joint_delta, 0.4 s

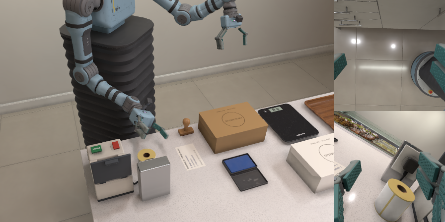R joints -7 4 80 -115 -42 -87, 437 -373 984, 80 -59 9, -55 -67 50, 85. L joints 46 13 80 30 -108 143, 541 224 1085, 29 -30 -91, -68 -73 2, 120. Torso joints 485. Camera 851 -1136 1780, -34 71 -62, 90 44 0

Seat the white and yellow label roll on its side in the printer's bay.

R533435472563391524500 L500500500500500500500
